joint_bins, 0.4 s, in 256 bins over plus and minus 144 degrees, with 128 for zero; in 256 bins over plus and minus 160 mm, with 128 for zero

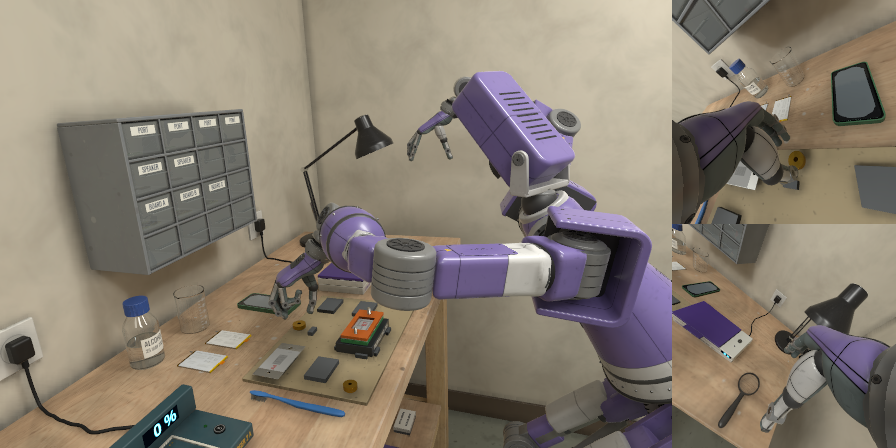R joints 64 126 -1 98 125 -78 6, 377 -423 313, 0 0 -100, 100 0 0, 96, tips 15 -12 123, 21 106 124, 4 106 125, -13 107 122. L joints 133 36 -93 95 61 -87 83, 624 151 56, 0 0 -100, -91 -41 0, 41, tips 15 -19 124, 24 -75 125, 6 -75 125, -10 -40 66. Torso joints 314. Base. Camera 248 986 497, 30 -92 -26, -96 -29 -8

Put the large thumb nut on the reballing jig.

128 128 128 128 128 128 128 255 128 128 128 128 128 128 128 128 128 128 128 128 126 128 128 128 126 129 129 113 128 128 128 128 128 128 128 128 128 128 128 128 128 128 128 128
